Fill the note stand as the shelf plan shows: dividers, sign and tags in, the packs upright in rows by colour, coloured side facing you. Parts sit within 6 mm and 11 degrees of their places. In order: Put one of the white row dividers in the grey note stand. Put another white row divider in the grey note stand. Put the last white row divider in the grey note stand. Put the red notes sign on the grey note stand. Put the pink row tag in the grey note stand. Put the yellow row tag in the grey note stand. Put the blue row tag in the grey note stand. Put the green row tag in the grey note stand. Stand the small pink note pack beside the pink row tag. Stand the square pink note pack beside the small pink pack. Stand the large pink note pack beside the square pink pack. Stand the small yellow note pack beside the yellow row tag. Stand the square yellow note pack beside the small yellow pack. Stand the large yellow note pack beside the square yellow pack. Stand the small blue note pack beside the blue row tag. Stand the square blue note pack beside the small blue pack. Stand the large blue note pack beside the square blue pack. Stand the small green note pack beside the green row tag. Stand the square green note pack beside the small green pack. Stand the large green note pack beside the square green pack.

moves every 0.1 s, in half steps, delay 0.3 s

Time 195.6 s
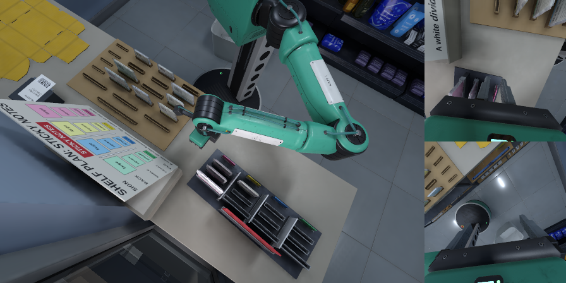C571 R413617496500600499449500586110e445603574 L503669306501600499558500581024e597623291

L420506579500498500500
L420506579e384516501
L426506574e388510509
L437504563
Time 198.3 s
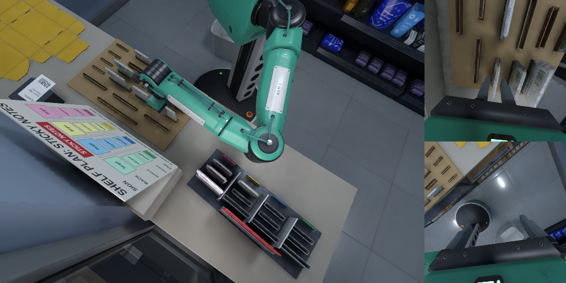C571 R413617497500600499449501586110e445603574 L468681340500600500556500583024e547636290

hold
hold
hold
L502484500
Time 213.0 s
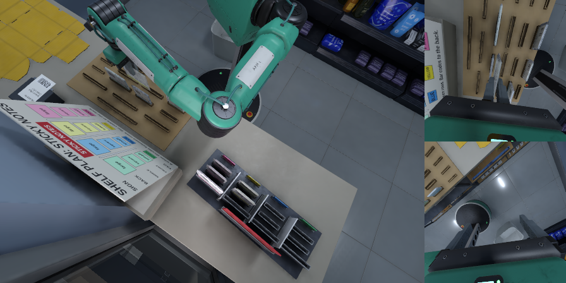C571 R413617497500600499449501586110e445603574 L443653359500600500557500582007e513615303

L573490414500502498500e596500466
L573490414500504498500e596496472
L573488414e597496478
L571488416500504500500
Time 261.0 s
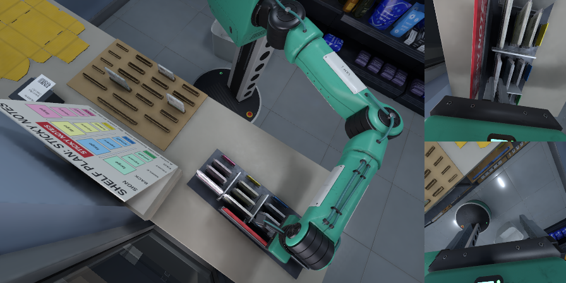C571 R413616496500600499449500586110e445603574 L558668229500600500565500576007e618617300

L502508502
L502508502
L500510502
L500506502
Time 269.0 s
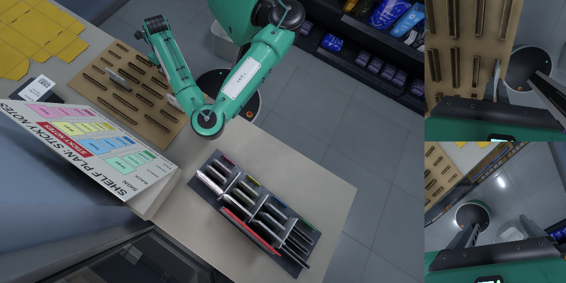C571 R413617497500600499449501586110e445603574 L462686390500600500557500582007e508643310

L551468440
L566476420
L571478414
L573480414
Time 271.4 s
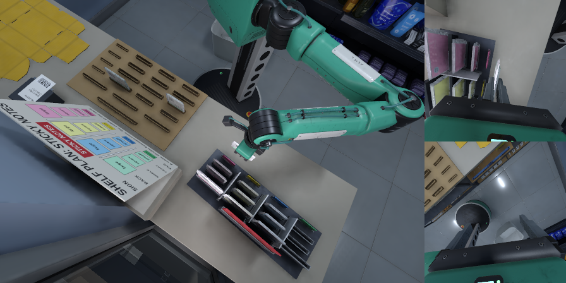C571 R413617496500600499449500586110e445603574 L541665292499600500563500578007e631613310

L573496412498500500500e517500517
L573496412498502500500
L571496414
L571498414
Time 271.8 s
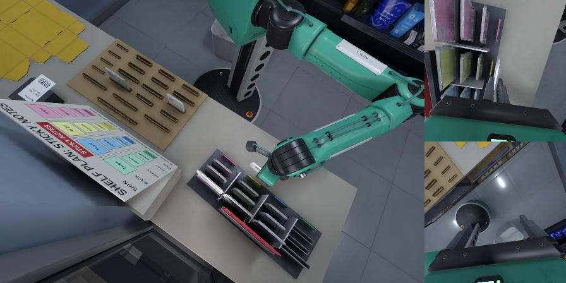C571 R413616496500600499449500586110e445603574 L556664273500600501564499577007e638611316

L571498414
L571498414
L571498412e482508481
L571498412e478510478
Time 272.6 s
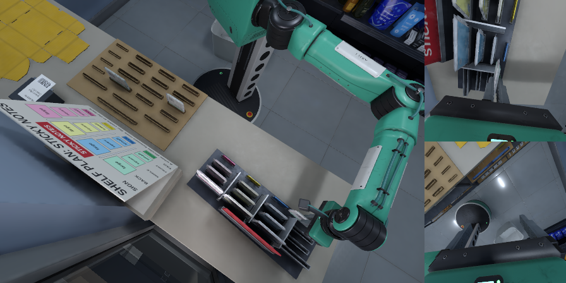C571 R413616496500600499449500586110e445603574 L586664235499600501565500576007e636611315

L516556481
L505556494
L500544500
L498524502
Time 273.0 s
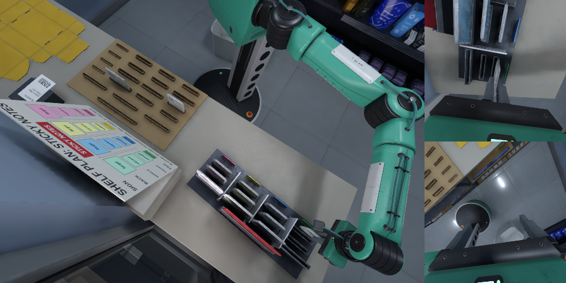C571 R413616496500600499449500586110e445603574 L595671224500600501565500576007e632613310

hold
hold
hold
hold
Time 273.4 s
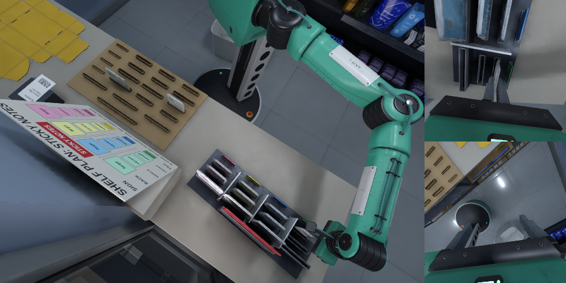C571 R413616496500600499449500586110e445603574 L595680224500600500565500576007e631614309

hold
L498496504
L498496506
hold
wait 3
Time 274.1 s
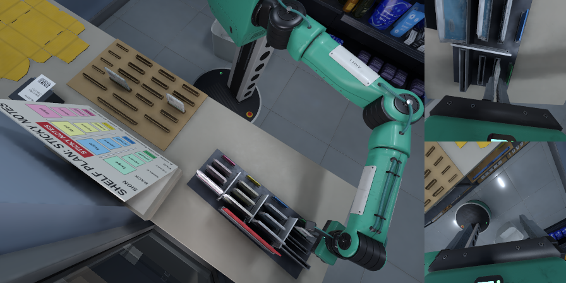C571 R413616496500600499449500586110e445603574 L595679224500600500565500576007e631614310

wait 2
L500500500
L500504500
L500506500
L500508502
L500508502
L500508502
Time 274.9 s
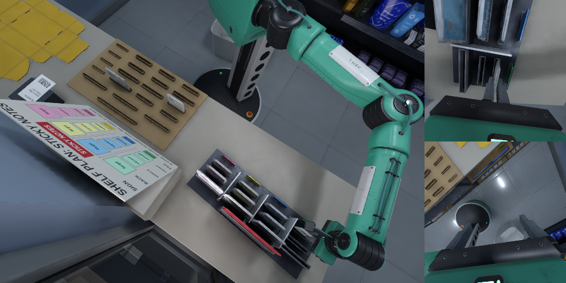C571 R413616496500600499449500586110e445603574 L595680224500600500565500576007e630614309

L502508502
L502508502
L500510502
L500510502
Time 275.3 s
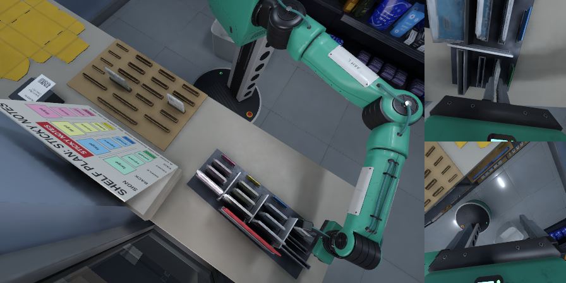C571 R413616496500600499449500586110e445603574 L594683224500600500565500576007e630614309

L500510502
L500508502
L500508502
L502508502
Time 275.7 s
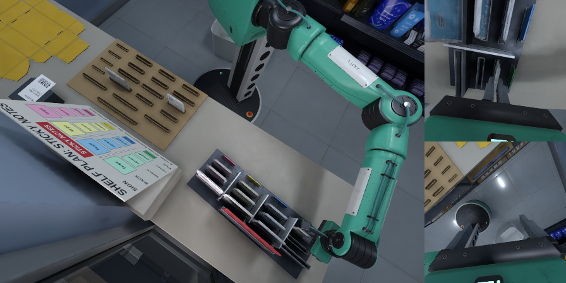C571 R413616496500600499449500586110e445603574 L595685224500600500565500576007e630614309

L502506504
L500498502
hold
hold
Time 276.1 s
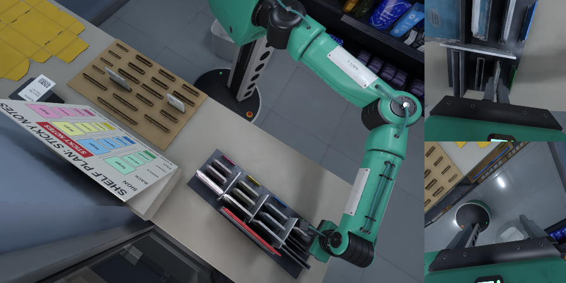C571 R413616496500600499449500586110e445603574 L595687224500600500564500576007e629614308

hold
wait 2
L500498502500500500514
L500498502500500500509
L500496502
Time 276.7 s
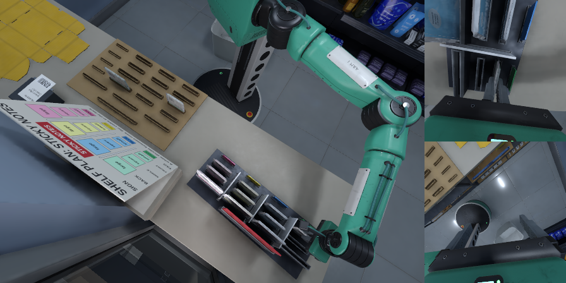C571 R413616496500600499449500586110e445603574 L595687224500600500564500576007e629614308

L502484504
L500468504
L495448508
L487436517
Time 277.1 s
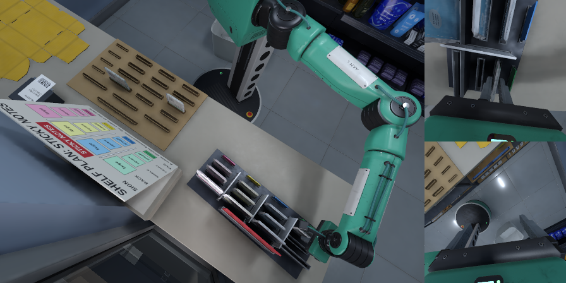C571 R413616496500600499449500586110e445603574 L594687224500600500565500576016e629614308

L471432534
L454438550500500500508
L439456567
L430480576
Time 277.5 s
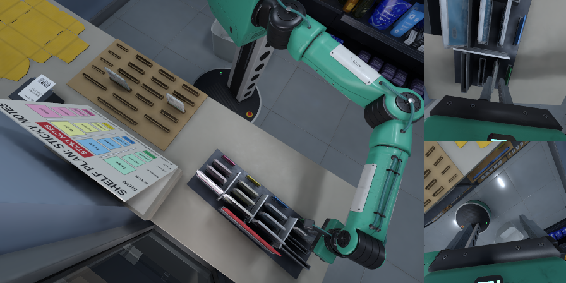C571 R413616496500600499449500586110e445603574 L593676226500600500564500576016e631613310

L426494580e515500515
L424498580
L424500582500498502500
L423502584502496502500
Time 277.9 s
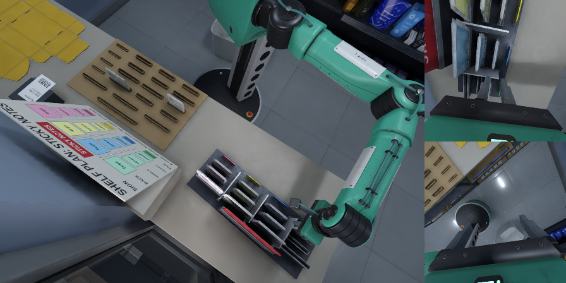C571 R413616496500600499449500586110e445603574 L579669240500600500564500576024e635611314

L424502582
L424502580502498500500
L424502580500496500500e485514483
L422502583
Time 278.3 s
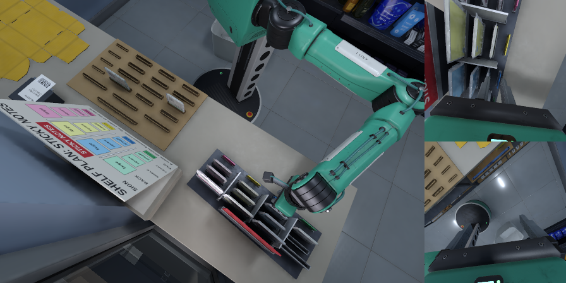C571 R413616496500600499449500586110e445603574 L563669257500600500563500578024e637611315

L424500580502496502500
L426502582502496502500
L424502582502496502500
L424502582500496500500
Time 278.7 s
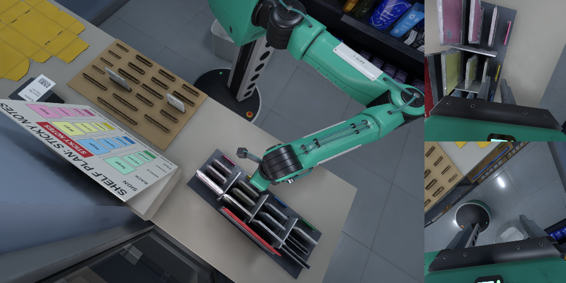C571 R413616496500600499449500586110e445603574 L547669274500600499561500579024e633612312

L424502580500496500500
L424500580502496500500
L426502580502496500500
L426502580
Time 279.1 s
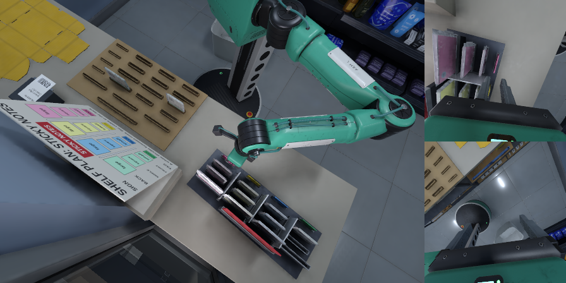C571 R413616496500600499449500586110e445603574 L531670291500600499559500581024e625615305

L426502580500498502500
L426500582e401524462
L426500582e393522466
L424500580502498500500e383524471
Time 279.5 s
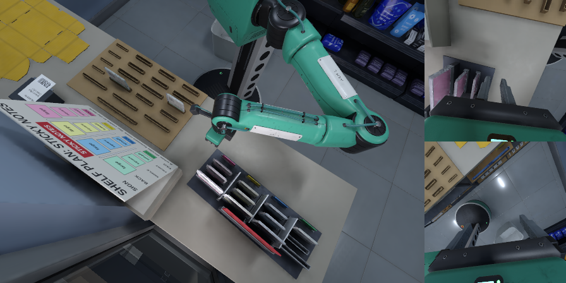C571 R413616496500600499449500586110e445603574 L515670308500600500557500582024e609620296

L424502580e380524478
L426504580e378520486
L426502580
L428500578
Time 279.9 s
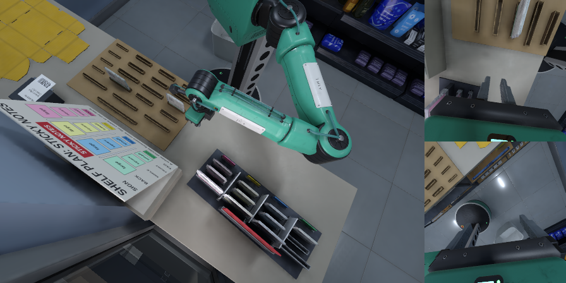C571 R413616497500600499449500586110e445603574 L499671325500600500556500583024e587625289

L434502574
L445502563
L461508543
L476514526
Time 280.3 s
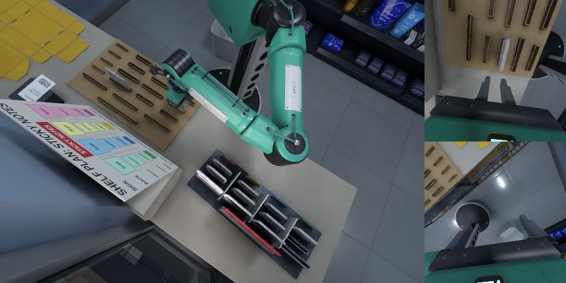C571 R413617497500600499449500586110e445603574 L483671342500600500556500583024e560629287

L491512511
L500504504
hold
hold
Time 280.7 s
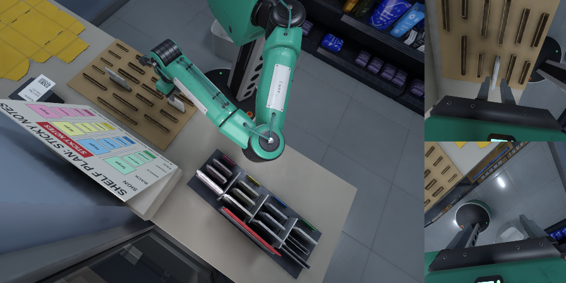C571 R413617497500600499449501586110e445603574 L475674351500600500555500583024e545632290

hold
hold
hold
L504500498
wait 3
L502510500
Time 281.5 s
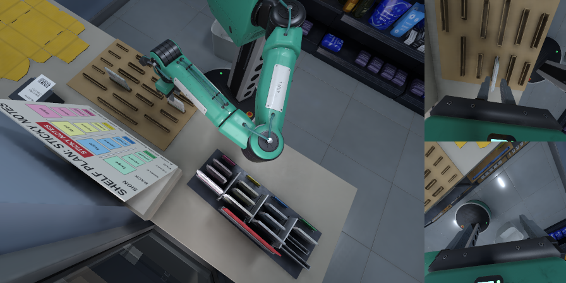C571 R413617497500600499449501586110e445603574 L475674351500600500556500583024e545633290

L502522500500502500500
L502526498
L502524498
L502520500
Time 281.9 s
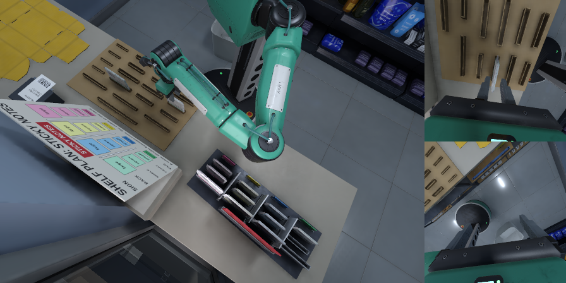C571 R413617497500600499449501586110e445603574 L475675351500600500556500583024e545633290

L502516500
hold
L504502500
L504500500500500500476
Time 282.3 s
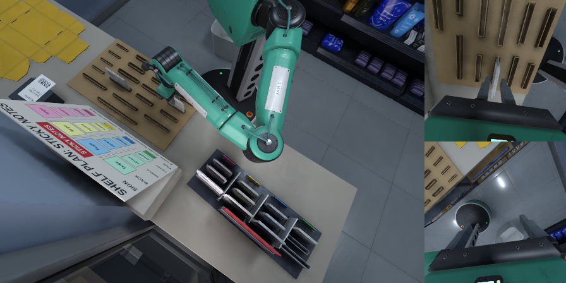C571 R413617497500600499449501586110e445603574 L475680350500600500556500583024e546636290

hold
L502498500
hold
hold
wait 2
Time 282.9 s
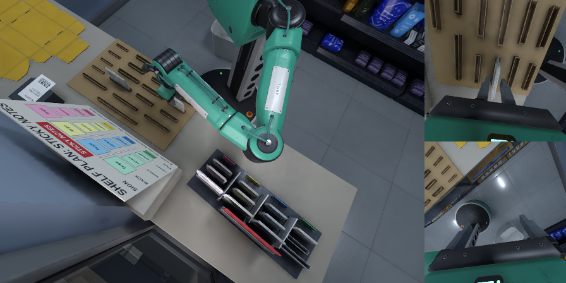C571 R413617497500600499449501586110e445603574 L475682350500600500556499583024e546636290

hold
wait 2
L502484500
L502466500
L506450496
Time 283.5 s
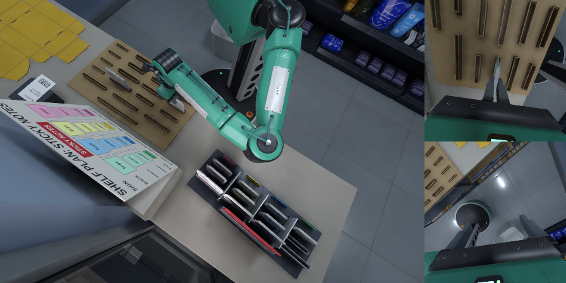C571 R413617497500600499449501586110e445603574 L475681350500600500556499583007e546636290

L513446487
L535454463e545468488
L553466440
L568474422
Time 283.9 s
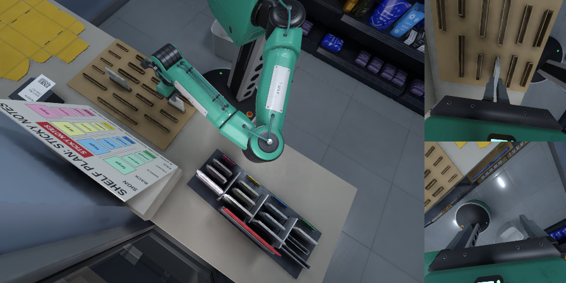C571 R413617497500600499449501586110e445603574 L475676350500600500556500583007e546634290

L574478418
L575478416498500500500
L573478416498502500500
L573478416
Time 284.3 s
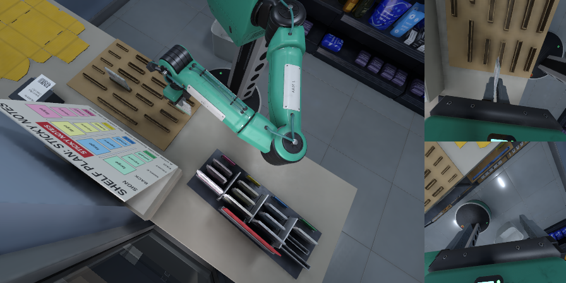C571 R413617497500600499449501586110e445603574 L485668339500600500556500583007e561628287

L573478416500502500500
L573478416500502500500
L573478416500504500500
L573478416
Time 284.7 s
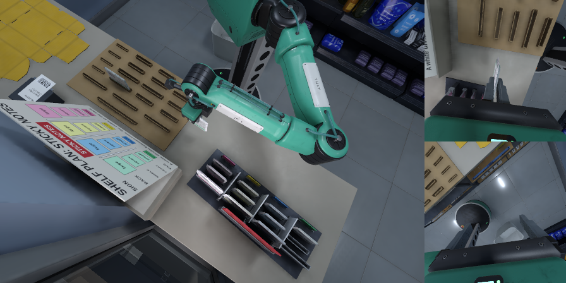C571 R413617497500600499449501586110e445603574 L500663321500600500557500582007e587624289

L575480414498504498500
L575482416
L573484416498504500500
L573486416
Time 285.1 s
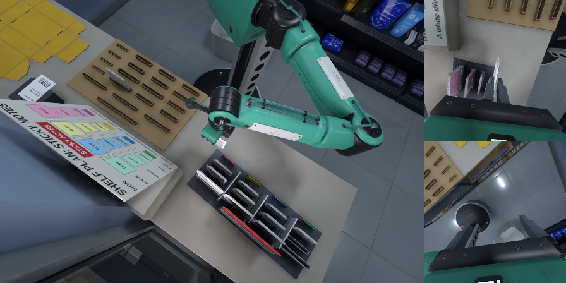C571 R413616496500600499449501586110e445603574 L515659302499600501559500581007e608619295

L575486416500504500500
L575486416e536496523
L573486416498504500500e530500522
L573486416e521500516
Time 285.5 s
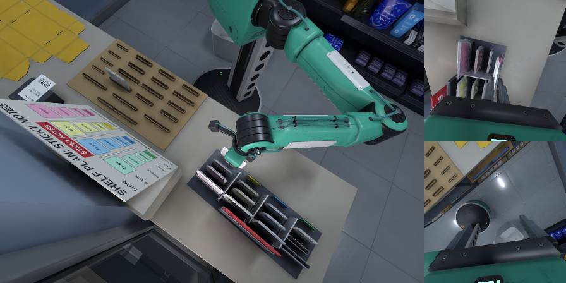C571 R413616496500600499449501586110e445603574 L531656284500600500561500579007e621616303

L575488416498502498500
L575490416498502498500
L573494416
L573496416
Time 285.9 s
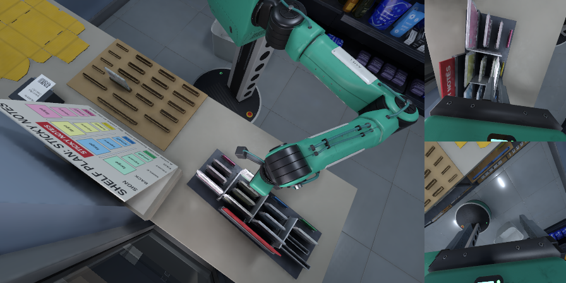C571 R413617496500600499449500586110e445603574 L546653266499600501563500577007e628615308

L573498416
L573498416
L572498418498502500500
L568500422
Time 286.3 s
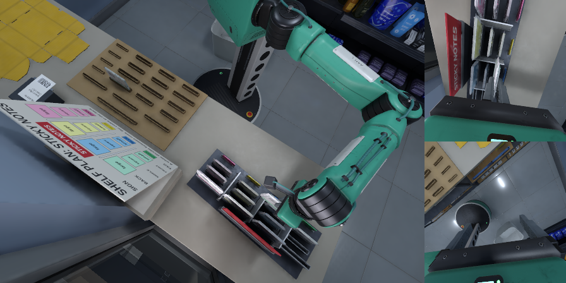C571 R413616496500600499449500586110e445603574 L562652247500600500564500577007e630614309

L564506427
L557522433
L548542444
L533560461
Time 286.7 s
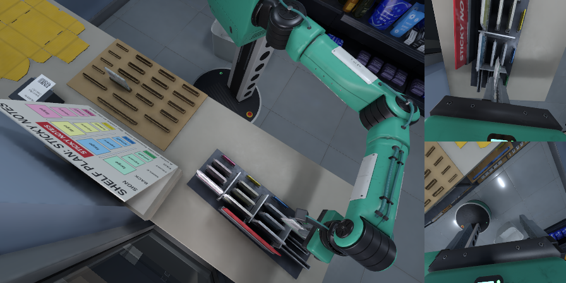C571 R413616496500600499449500586110e445603574 L577652230499600501565500576007e627614307

L520566476
L509560491
L502546500
L498524502
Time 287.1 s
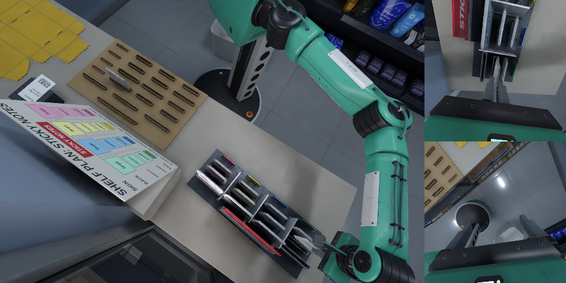C571 R413616496500600499449500586110e445603574 L588661217499600500565500576007e623615304

L498506502
hold
hold
hold
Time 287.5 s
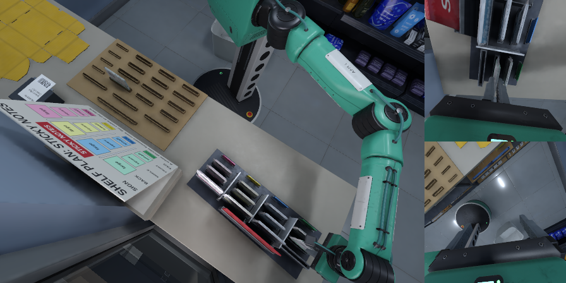C571 R413616496500600499449500586110e445603574 L589671216499600500565500576007e622615303

hold
L500496504
L498494504
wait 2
L500498504
hold
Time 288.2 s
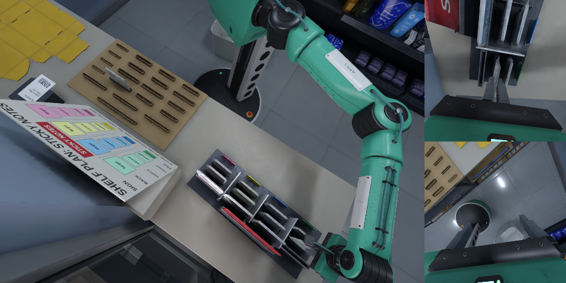C571 R413616496500600499449500586110e445603574 L588671216500600500565500576007e622615303

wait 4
L502498502
L502502502
L502506502500498500500
L502508502
L502508502
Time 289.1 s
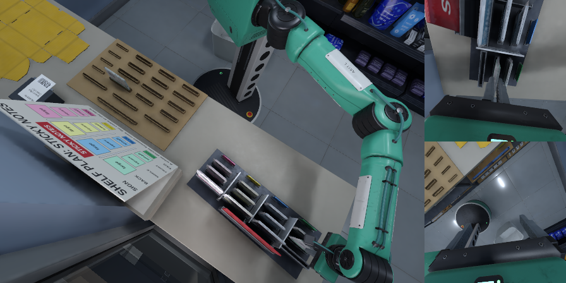C571 R413616496500600499449500586110e445603574 L588671216500600500565500576007e622615303

L500508502
L500508502
L500508502
L500510502
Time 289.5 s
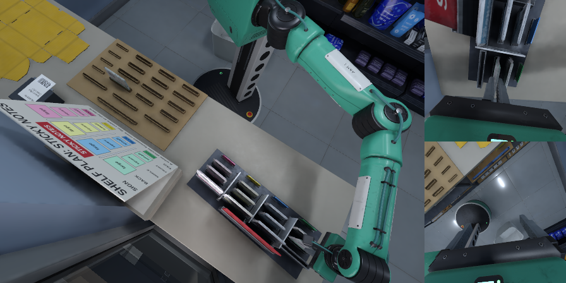C571 R413616496500600499449500586110e445603574 L589673216500600500564500577007e622615303

L500510502
L500508502
L502508502
L502508504
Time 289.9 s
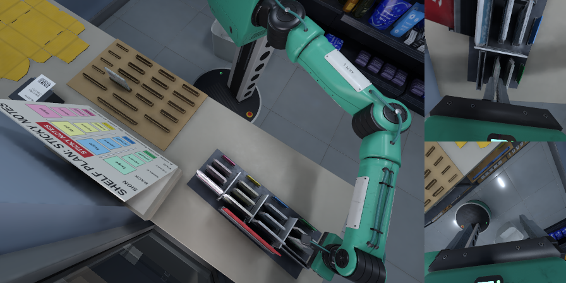C571 R413616496500600499449500586110e445603574 L588676216500600500564500577007e622616303

L500508504
L500496502
hold
hold
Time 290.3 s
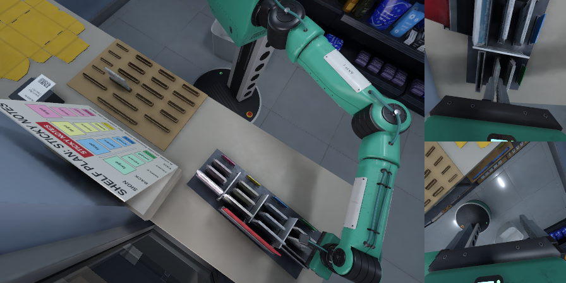C571 R413616496500600499449500586110e445603574 L589678216500600500564500577007e622616303

L500498502
hold
hold
L500498502500500500514
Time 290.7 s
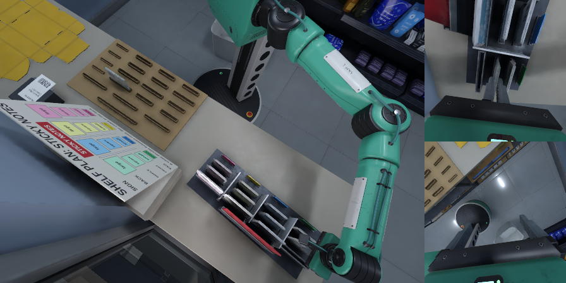C571 R413616496500600499449500586110e445603574 L588678216500600500564500577007e622616303

L500498502500500500509
hold
L500486502
L500470504
L495452508
L485438517
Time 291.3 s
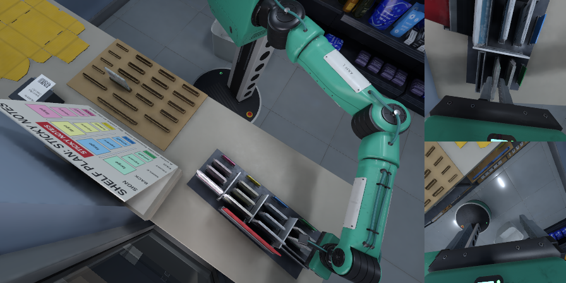C571 R413616496500600499449500586110e445603574 L588678216500600500564500577016e622616303

L467436533
L448444550500500500508
L433462564
L424484572
